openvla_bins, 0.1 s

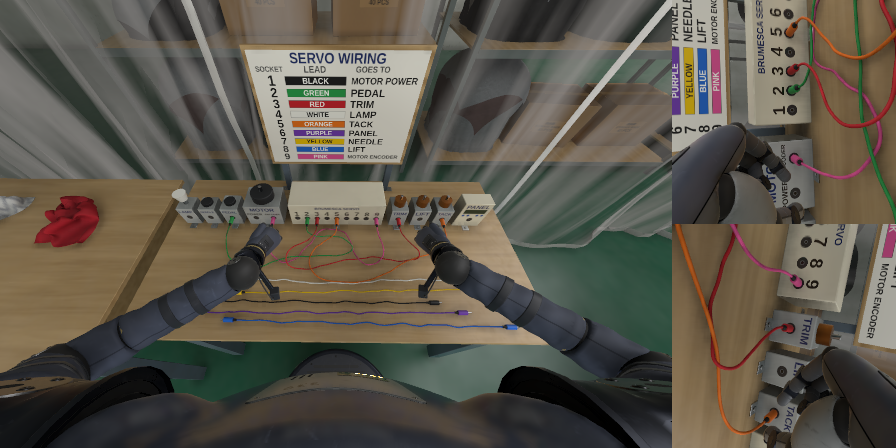R 312 57 702, 64 5 76, -61 -58 55, 12, tips 15 28 124, 15 66 126, 6 43 74, -10 40 66, -21 39 59. L -228 53 702, -51 1 86, -65 65 -40, 12, tips 15 -28 125, 15 -66 125, 7 -43 74, -10 -40 66, -22 -39 60. Base. Head 0 54. Camera 699, 0 -58 -81

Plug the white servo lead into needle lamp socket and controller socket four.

135 133 125 130 133 140 32 128 128 128 128 128 128 128 128 128 128 128 128 128 128 128 117 133 125 128 120 117 31 128 128 128 128 128 128 128 128 128 128 128 128 128 128 128 128 128 128 128 128
